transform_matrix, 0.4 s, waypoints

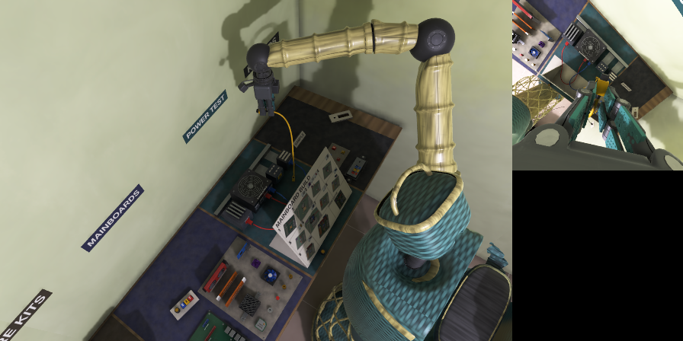R 708 -192 538, 0 0 -100, 53 -85 0, 16. Base. Camera 88 414 1513, 42 -33 -85, -75 -65 -11
matrix: 0.851 0.526 -0.004 0.708 0.526 -0.851 0.001 -0.192 -0.003 -0.003 -1.000 0.538; gripper: 0.016
base: 0.000 0.000 0.000

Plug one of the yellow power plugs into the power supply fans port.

matrix: 0.914 0.406 -0.008 0.685 0.406 -0.914 -0.003 -0.145 -0.008 0.000 -1.000 0.393; gripper: 0.000
